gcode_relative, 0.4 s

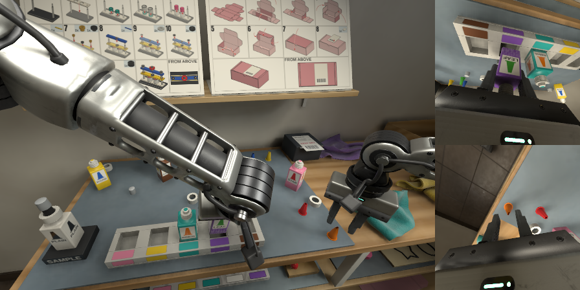R 352 -341 67, 0 0 -100, 70 71 0, 33. L 391 -51 102, 48 11 -87, -1 99 11, 41. Base. Camera 129 -12 451, 84 -11 -53, -13 -99 0

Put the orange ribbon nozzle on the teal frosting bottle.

T1 G91 G1 X0.1 Y1.0 Z-15.0
T2 G91 G1 X-3.4 Y-2.6 Z-7.5 A-0.1 B-0.5 C0.0 S38.4
